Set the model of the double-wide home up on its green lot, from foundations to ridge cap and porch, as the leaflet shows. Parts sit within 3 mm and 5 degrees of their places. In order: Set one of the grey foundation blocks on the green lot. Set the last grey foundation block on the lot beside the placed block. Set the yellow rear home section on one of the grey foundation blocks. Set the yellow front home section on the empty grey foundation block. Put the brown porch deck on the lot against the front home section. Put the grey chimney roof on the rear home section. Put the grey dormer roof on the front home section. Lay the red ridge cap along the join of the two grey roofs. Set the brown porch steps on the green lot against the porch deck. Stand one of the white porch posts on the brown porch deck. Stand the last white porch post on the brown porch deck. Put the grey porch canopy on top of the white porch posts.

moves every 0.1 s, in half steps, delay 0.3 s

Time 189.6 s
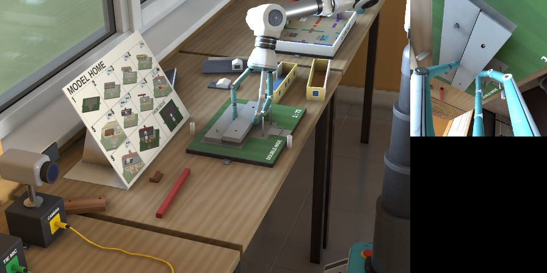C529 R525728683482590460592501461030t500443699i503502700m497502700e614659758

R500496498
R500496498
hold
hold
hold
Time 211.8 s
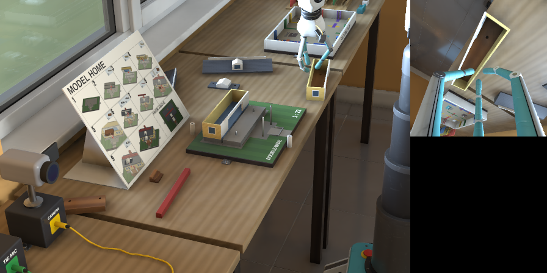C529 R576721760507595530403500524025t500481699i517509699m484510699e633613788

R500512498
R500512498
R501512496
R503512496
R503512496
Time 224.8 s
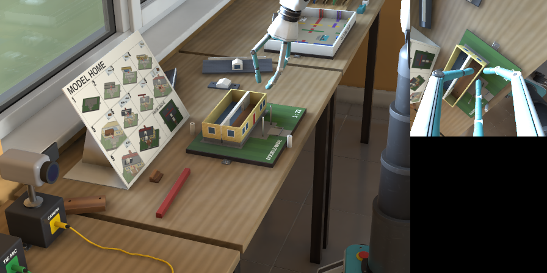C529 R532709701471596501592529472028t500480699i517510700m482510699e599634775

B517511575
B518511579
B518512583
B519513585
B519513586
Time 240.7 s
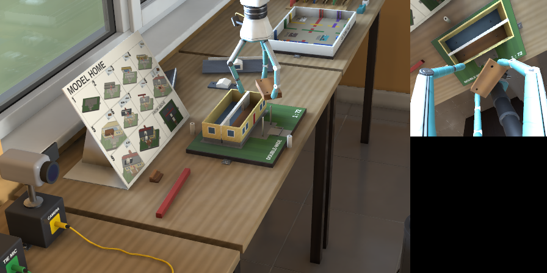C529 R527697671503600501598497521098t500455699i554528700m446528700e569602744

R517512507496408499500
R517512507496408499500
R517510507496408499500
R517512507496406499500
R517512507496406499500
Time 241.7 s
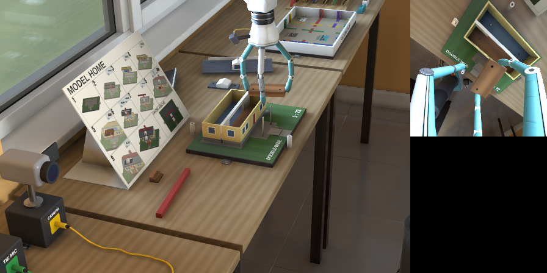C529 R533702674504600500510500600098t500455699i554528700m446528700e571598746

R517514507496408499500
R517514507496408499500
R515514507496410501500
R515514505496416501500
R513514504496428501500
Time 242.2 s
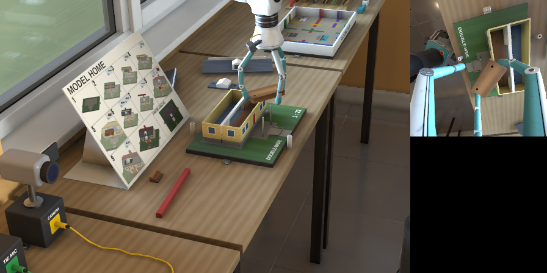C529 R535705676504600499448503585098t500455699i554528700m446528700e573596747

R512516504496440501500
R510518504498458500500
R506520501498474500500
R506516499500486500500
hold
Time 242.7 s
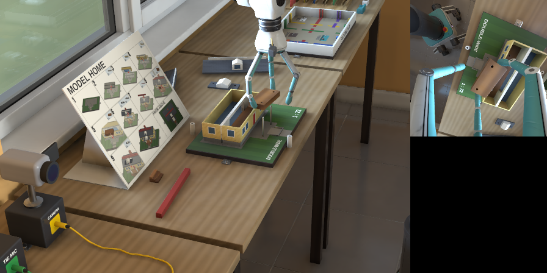C529 R538709677504600498412504547098t500455699i554528700m446528700e573596747

hold
hold
hold
R500500498
R498504498
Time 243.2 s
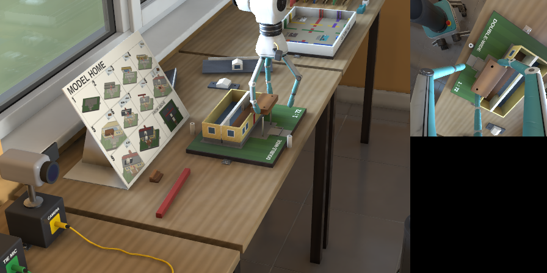C529 R538711677504600498408504539098t500455699i554528700m446528700e573597747

R498508498502500502500
R499510496
R499512496
R501512496
R500512498
R502512498
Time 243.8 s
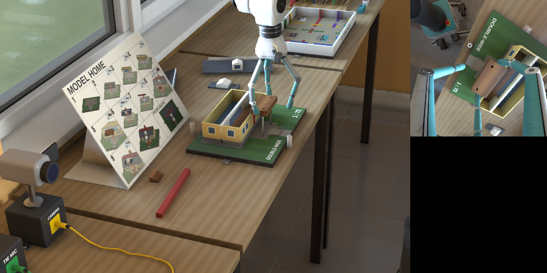C529 R537713677503600499408504539098t500455699i554528700m446528700e572599747

R502512498
R502512498
R502512498
R502512498
R502512498
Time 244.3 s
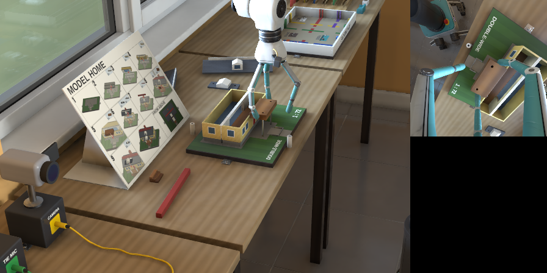C529 R537716677503600499408504539098t500455699i554528700m446528700e572601746

R502512498
R502512498
R504512499
R504512499
R502512498
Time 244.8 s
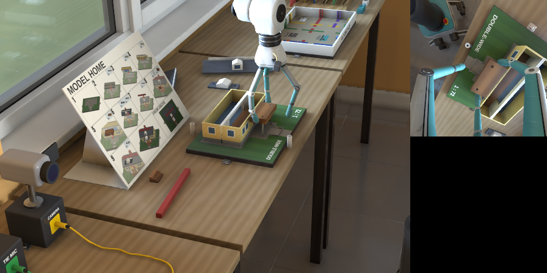C529 R537719677503600499408503539098t500455699i554528700m446528700e571603746

R502514498
R502514498
R502514498
R502512498
R502512498
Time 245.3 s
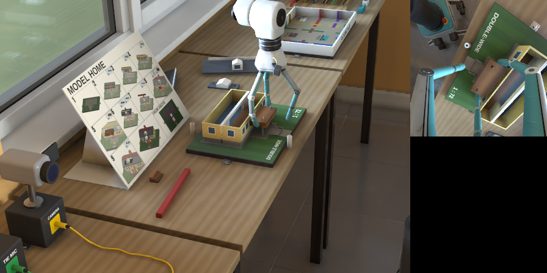C529 R537722677503600499408504539098t500455699i554528700m446528700e571605745

R502512498
R502512498
R502512498
R502512498
R504512499
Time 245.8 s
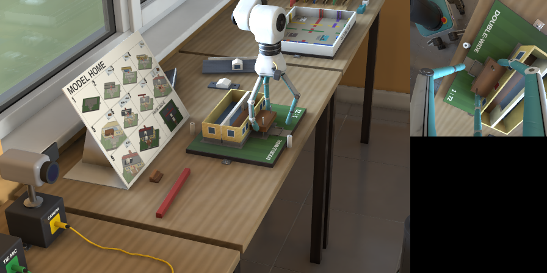C529 R537725677503600499408503539098t500455699i554528700m446528700e571607745

R504512499
R504512499
R502512500
R502512500
R502510498
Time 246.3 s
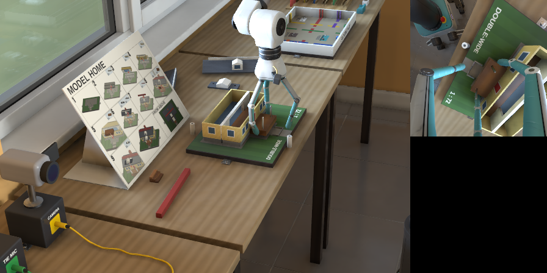C529 R537728677503600499408503539098t500455699i554528700m446528700e570609744

R502506498
hold
R502496498
hold
hold
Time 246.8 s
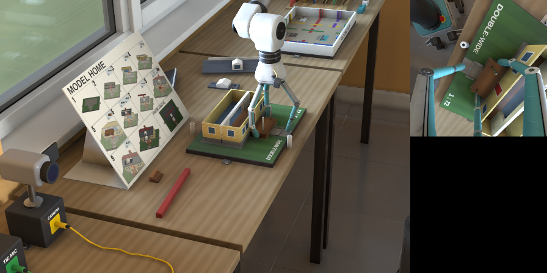C529 R537730677503600499408503539098t500455699i554528700m446528700e570610744

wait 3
R503498496i508505500m491505500
Ri511506499m489506499
Ri513507498m487507498
R502498498i505504499m495504499
Ri498501500m502501500
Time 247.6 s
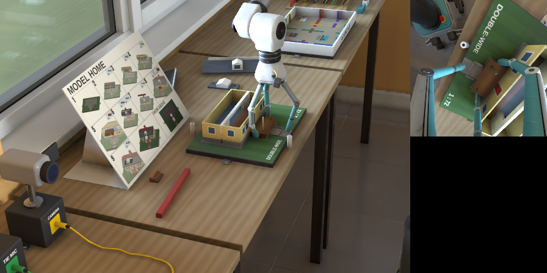C529 R537730677503600499408503539107t500455699i559531700m440531700e570610744

Ri495500501m506500501
hold
hold
hold
R502470498t500505500i494497500m505498500
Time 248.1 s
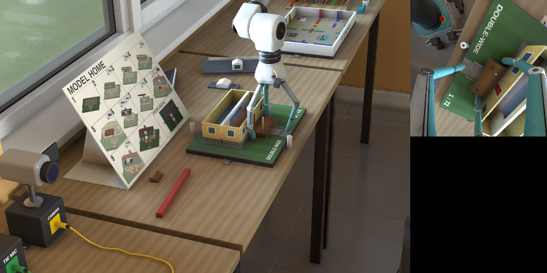C529 R537730677503600499408503539111t500455699i561535699m439535700e570610744

R502440500t500511500i490495500m509495500
R497406506502502502500t500512500i489494500m510495500
R489388514503506507500t500512500i489494500m510494500
R472390534506514513500t500510500i489494500m510494500
R455404553510524522500t500505500i489494500m510494500
R444434568511530528500t500503500i489494500m510494500
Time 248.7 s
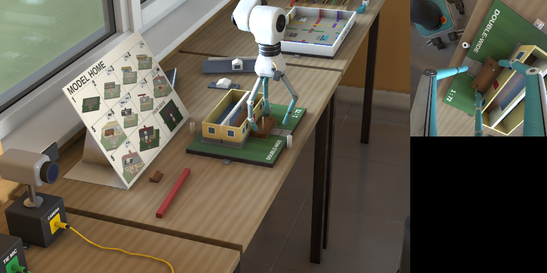C529 R537721678503600499408503539088t500467699i550529699m449530700e572602746

R435460574513532533500i490494500m510494500
R432480578510534534500i490494500m510494500
R432492580510534534500i490494500m511494500
R431496582508534536500i490494500m511494500
R432500580506532536500t500501500i499499500m502499500
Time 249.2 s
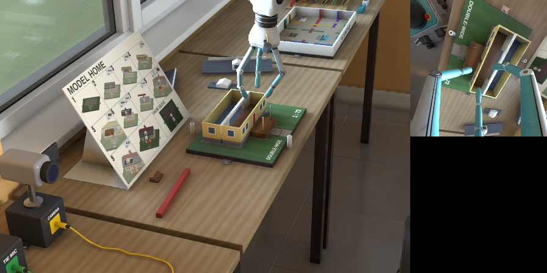C529 R525706690486599507417485554058t500475699i534520699m464521700e576587749

R427498583504532537500t500507498i493496498m507496498
R427500585500532536500t500499500i498499500m502499500
R422500590496534536500t500503500i494497499m506496499
R419500596492534535500t500508498i487492497m514492496
R414498599485536532500t500499500i499500500m501499500
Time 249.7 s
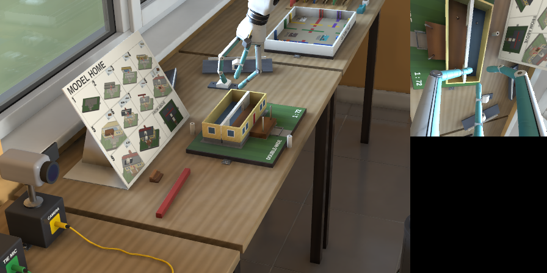C529 R509705707466592516438465570038t500479698i523513698m476514699e578583750

R412498603479534527500t500494501i504502501
R409498604474534522500i508505503
R409498604469532517500t500497501
R410498602467532513500
R410496602466530510500
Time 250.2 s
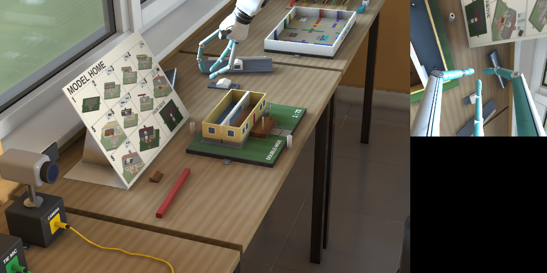C529 R490705727451585519466461586034t500476699i520512699m480511699e579581750

R413496597466528510500
R417498596468528511500
R420506590470526511500
R425518585470526509500
R438532569474520508500
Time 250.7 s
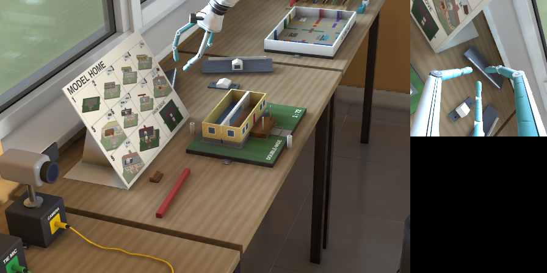C529 R472706747449585510487481597038t500475700i522513700m478512699e577587749

R456546545483514505500
R476550522491508505500
R491544507
R498530500
R503514496
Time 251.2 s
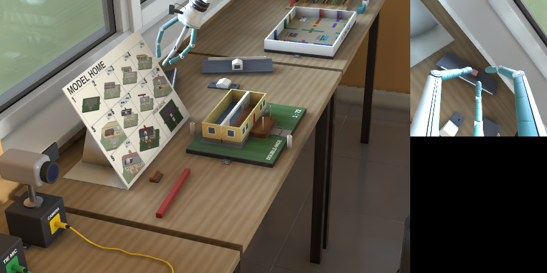C529 R458712762446584502503499600038t500475700i522513700m478512699e573603746

hold
R503498496
hold
hold
Rt500492500i492495500m507496501
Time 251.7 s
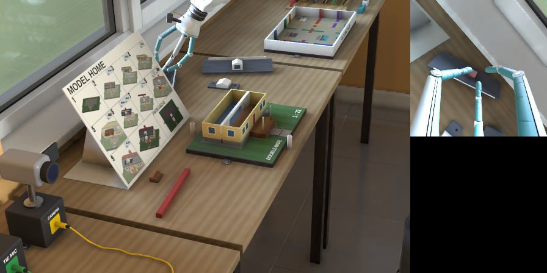C529 R457718762445584502504500600038t500475700i522513700m478512699e572607745

hold
Ri492496500m507496500
hold
Ri499499500
hold
hold
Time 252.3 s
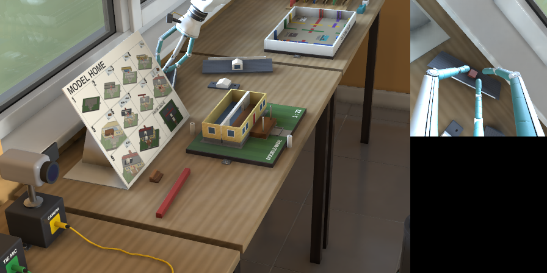C529 R457718762445584502504500600031t500467700i514508700m485508700e572607745

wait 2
R503498496
R503502496
R503506496
R503508496
R503510496
R503510496e489522490
R503510496500502500500
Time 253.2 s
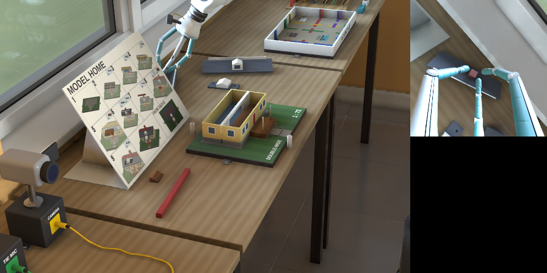C529 R457719762445584502504500600031t500467700i514508700m486508699e572608745

R502508498
R503508496
R502508498500500500500
R502508498
R503508496
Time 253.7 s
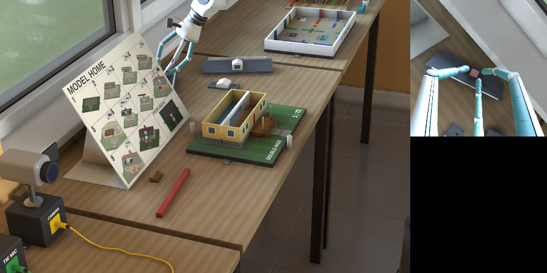C529 R457722762445584502504500600031t500467700i514508700m486508699e571610744

R503506496
hold
hold
R505496497
hold
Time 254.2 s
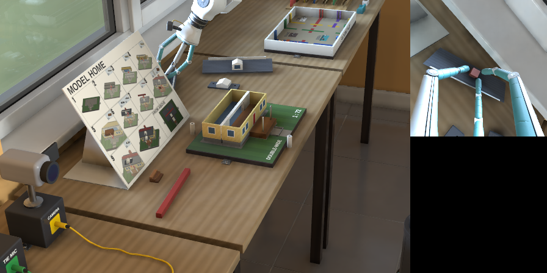C529 R457724762445584502504500600031t500467700i514508700m486508699e570612744

hold
Rt500503500i497498500m502499500
Rt500505500i495497500m504498500
Rt500505500i495497500m504498500
Rt500505500i495497500m504498500
Rt500505500i495497500m504498500
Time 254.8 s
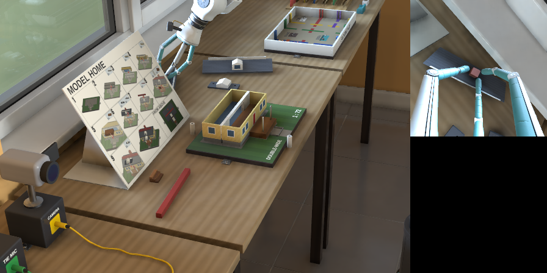C529 R457725762445584502504500600026t500469700i511506700m488507699e571612744

Rt500505500i495497500m504498500
Rt500500499i499499499m504498500
Rt500499500m504497500
Rm505497500
Rt500511498i486492495m511493495
Rt500522493i474485487m522487487
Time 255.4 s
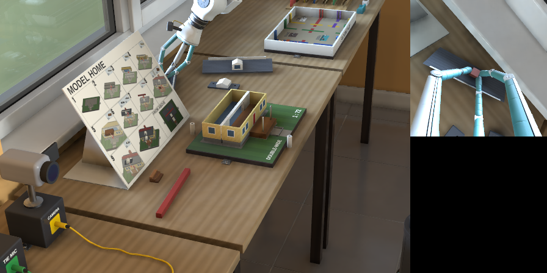C529 R457725762445584502504500600015t500473699i506504700m494504700e571612744

Rt500530489i465480480m531481480
hold
Rt500527491
hold
hold
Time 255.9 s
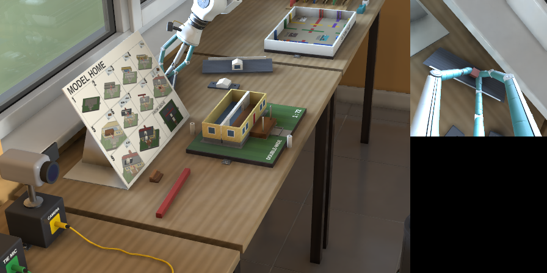C529 R457725762445584502504500600009t500476698i503503699m496503699e571612744

hold
hold
R503492496
hold
hold
Rm531481481
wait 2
R527480496
R551468496
R563462498
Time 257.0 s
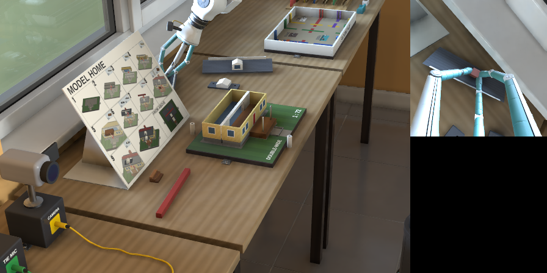C529 R457724762445584502504500600009t500476698i503503699m496503699e571611744

R560462496
R548468494
R541472495
R541472497
R547472500
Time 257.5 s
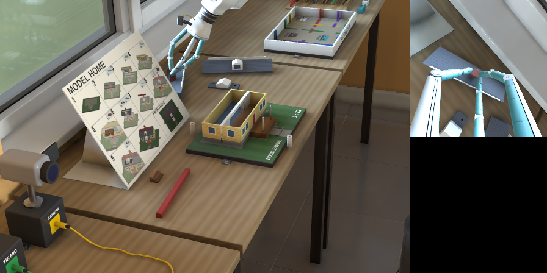C529 R467719762445584502504500600009t500476698i503503699m496503699e576598748

R549472500
R551472500
R551472500
R551470500
R549470500
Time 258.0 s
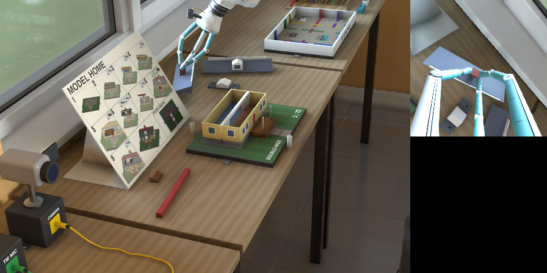C529 R475714762445584502504500600009t500476698i503503699m496503699e581588751

R550462482500502500500
R548448453498506498500
R546444417498512498500e505430493
R544454384498516498500e481428483
R539470363500520498500
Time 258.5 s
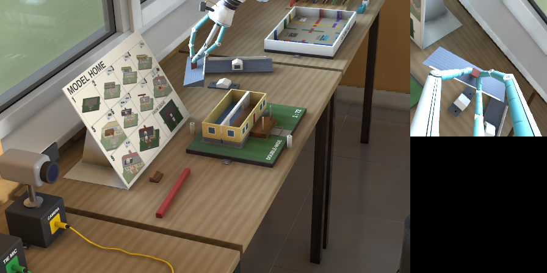C529 R485708760445584503505500600009t500476698i503503699m496503699e589581753

R537480354500520500500
R537482352500520500500
R539484352500520500500e477512494
R541484353500522500500
R541484355500522500500
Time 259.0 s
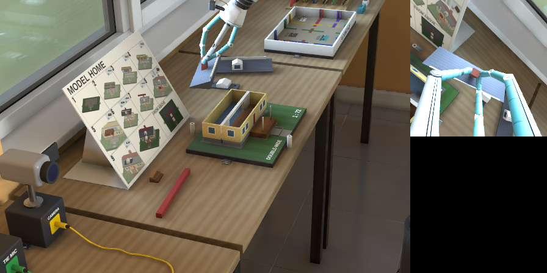C529 R493702735447584510518500598009t500476698i503503699m496503699e584569750

R540484361500520500500
R536486368500518500500
R531492386500516500500
R528504405500514500500
R519514432500510500500
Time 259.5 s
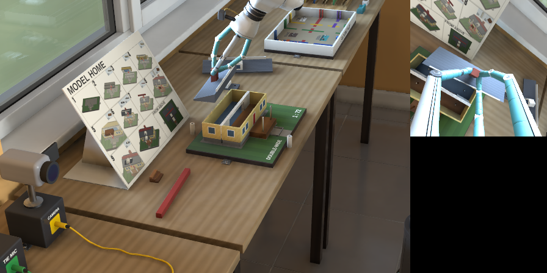C529 R501699707449584517532500595009t500476698i503503699m496503699e579578749

R513524460
R507520481
hold
hold
R502500498
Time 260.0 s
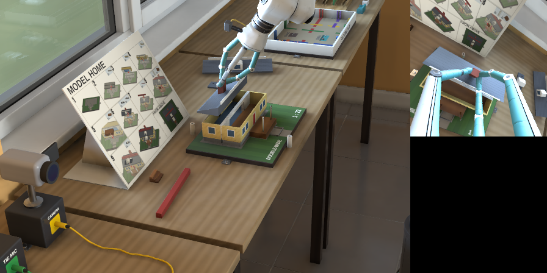C529 R504702694450584521538500592009t500476698i503503699m496503699e576595749

R502498498
hold
hold
hold
R502498500
hold
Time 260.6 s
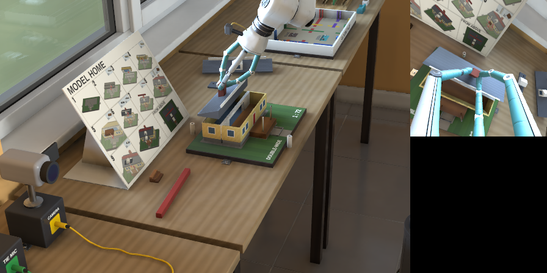C529 R504703694450584521538500592009t500476698i503503699m496503699e575595749

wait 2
R502498498
R504500499502502500500
R505504497
R505506497502502498500
R505506495
R505506495503500496500
R505506495
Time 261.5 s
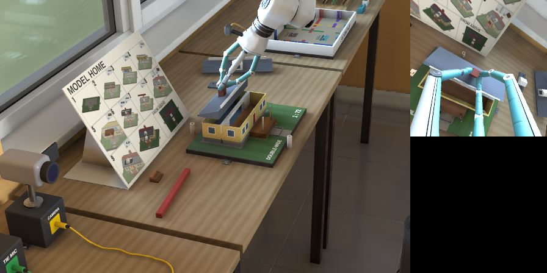C529 R505704694450584522539499592009t500476698i503503699m496503699e575597748

R505506497
R503506496
R502508498
R502508498
R502508498
